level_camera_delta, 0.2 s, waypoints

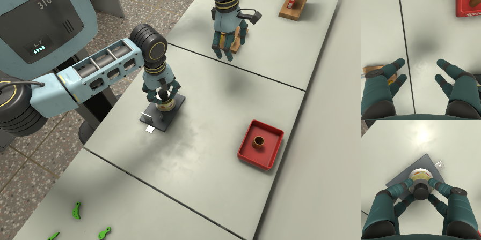R -101 585 392, 0 100 2, 90 -1 44, 28, tips 19 -22 131, 19 22 131, -19 22 131, -19 -22 131. L 120 516 507, 19 97 -12, -57 0 -82, 61, tips 18 38 130, 19 -38 131, -19 -38 131, -19 38 131. Base. Camera 658, -7 89 45, 100 8 0

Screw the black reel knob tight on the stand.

R500500500500500500501i500501500m500501500r500500500 L500500500500500500501t500500500i500500500m500500500r500500500 B500500500
